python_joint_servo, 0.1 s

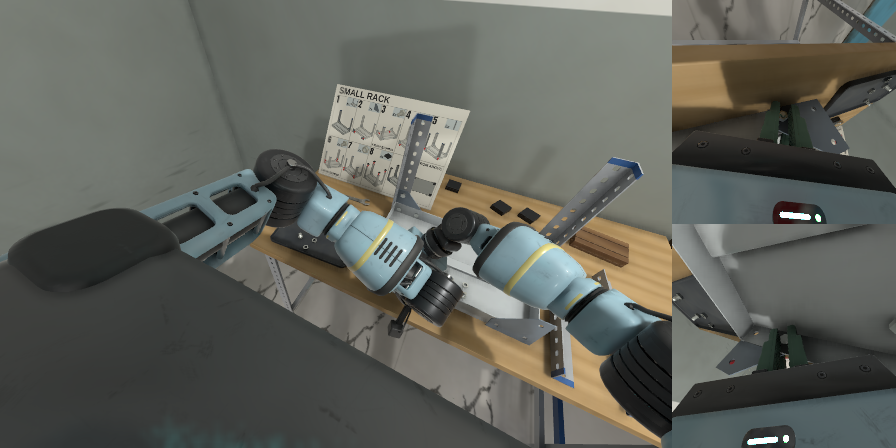R joints 84 7 -88 59 105 -64 -141, 493 67 24, -24 51 -83, -1 -85 -52, 12. L joints 94 6 -113 94 50 -96 90, 460 69 21, 44 43 -79, 1 88 48, 13. Torso joints 478. Base. Head 28 49. Camera 132 37 576, 58 31 -75, 47 -88 0
right.servo_j([1.470, 0.120, -1.544, 1.027, 1.826, -1.120, -2.465])
right.gripper.move(0.012)
left.servo_j([1.641, 0.108, -1.981, 1.644, 0.873, -1.680, 1.579])
left.gripper.move(0.013)
torso.move(0.478)
base.move(0.000, 0.000, 0.000)
head.move(0.494, 0.850)

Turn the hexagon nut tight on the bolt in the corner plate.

right.servo_j([1.471, 0.121, -1.543, 1.027, 1.827, -1.121, -2.465])
right.gripper.move(0.027)
left.servo_j([1.639, 0.102, -1.982, 1.633, 0.877, -1.682, 1.572])
left.gripper.move(0.028)
